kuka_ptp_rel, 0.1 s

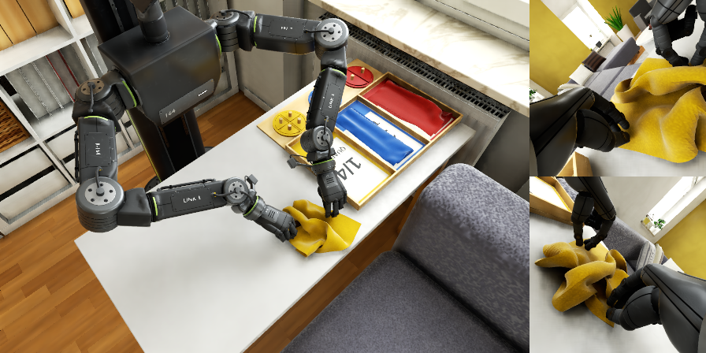R joints 89 35 -109 105 29 -45 79, 574 -40 14, 24 11 -97, 87 41 26, 2, tips 13 33 104, 20 47 105, 5 47 106, -8 34 56, -18 33 50. L joints 94 38 -115 99 33 -34 75, 608 88 15, 24 -11 -97, -88 41 -26, 2, tips 13 -33 105, 20 -46 105, 5 -47 105, -8 -34 56, -18 -33 50. Torso joints 512. Base. Camera 904 -367 926, -45 37 -81, 68 73 -5

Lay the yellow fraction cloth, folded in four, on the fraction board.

R: PTP_REL {A1 0.00, A2 0.33, A3 -0.02, A4 0.33, A5 -0.12, A6 -0.02, A7 0.00}
R: GRIP(3.4)
L: GRIP(7.9)
L: SET_thumb({thumb_x 0.2, thumb_y 1.0, thumb_z 0.6})
